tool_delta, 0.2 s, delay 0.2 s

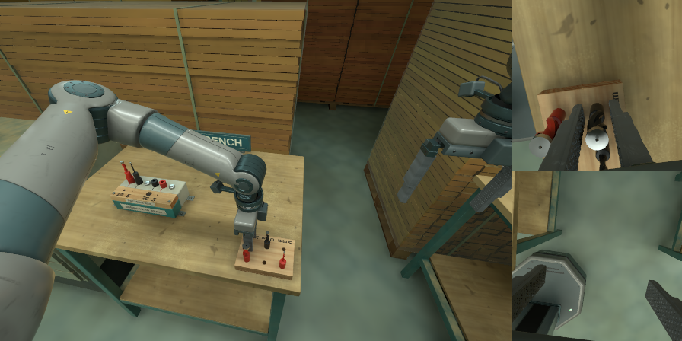R 376 324 297, 0 100 0, 98 0 -18, 128. L -17 561 351, 0 100 0, 18 0 98, 32. Base. Camera 603, 0 64 77, 100 0 0

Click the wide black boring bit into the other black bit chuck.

R500500500 L500500500499500500468 B500500500
